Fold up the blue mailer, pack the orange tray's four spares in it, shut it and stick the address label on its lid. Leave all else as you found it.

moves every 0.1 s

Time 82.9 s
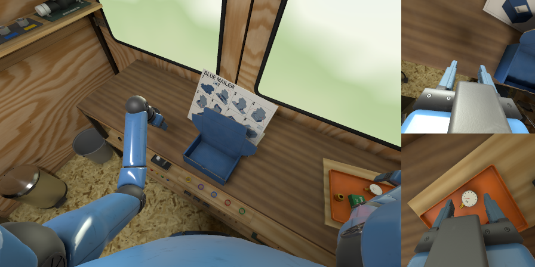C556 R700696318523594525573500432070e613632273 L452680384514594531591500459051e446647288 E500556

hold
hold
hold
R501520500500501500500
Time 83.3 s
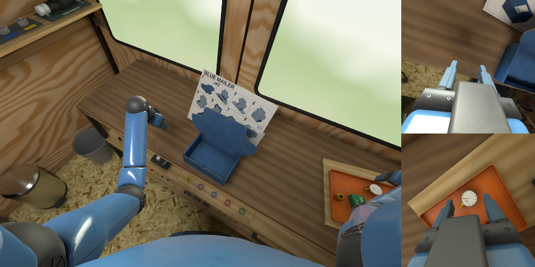C556 R700695318523594525573500432070e613632273 L452680384514594531591500459051e446647288 E500556

R501539499
R501539499500501500500
R501528500
R500515500 L500499500
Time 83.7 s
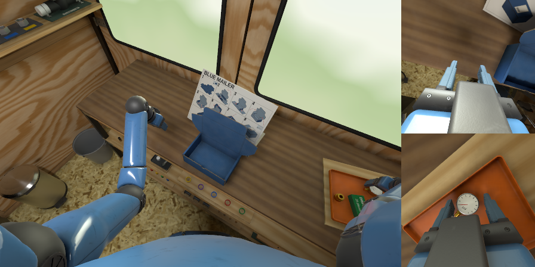C556 R700712318523594525572500431070e618626275 L452680383514594531591500459051e446647288 E500556

hold
hold
hold
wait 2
R500500500500500500468
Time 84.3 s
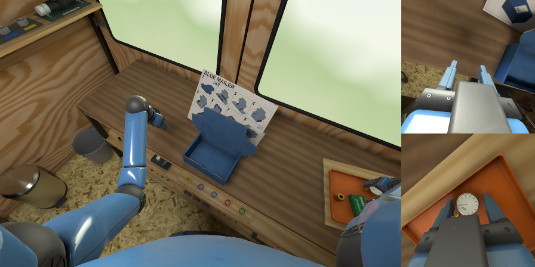C556 R700712318523594525572500431070e618626275 L452680384514594531591500459051e446647288 E500556

hold
hold
hold
hold
hold
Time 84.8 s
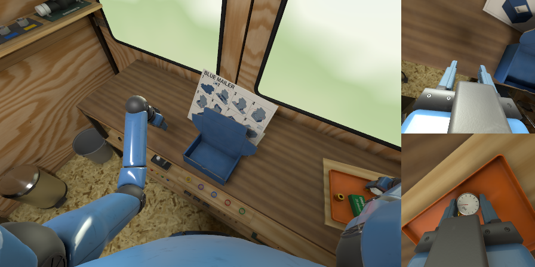C556 R700712318524594525572500431051e618626275 L452680384514594531591500459051e446647288 E500556

hold
hold
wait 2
R498492500
R495478500
